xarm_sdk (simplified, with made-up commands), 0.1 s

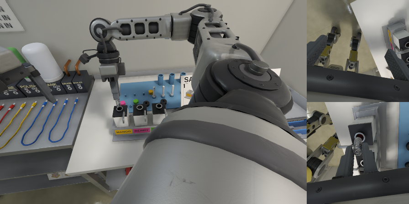R 370 -307 220, -16 22 -96, 58 -77 -27, 17. L 396 -78 335, 0 0 -100, 0 -100 0, 110. Base. Head -61 46. Camera 80 -70 540, 34 -61 -72, -87 -49 0
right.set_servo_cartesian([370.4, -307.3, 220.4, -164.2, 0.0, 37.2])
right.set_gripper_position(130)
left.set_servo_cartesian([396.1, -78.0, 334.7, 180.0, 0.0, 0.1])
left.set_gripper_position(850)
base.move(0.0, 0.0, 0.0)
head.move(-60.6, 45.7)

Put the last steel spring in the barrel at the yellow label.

right.set_servo_cartesian([370.3, -307.3, 207.4, -164.3, 0.0, 37.2])
right.set_gripper_position(76)
left.set_servo_cartesian([396.1, -77.9, 334.6, 180.0, 0.0, 0.1])
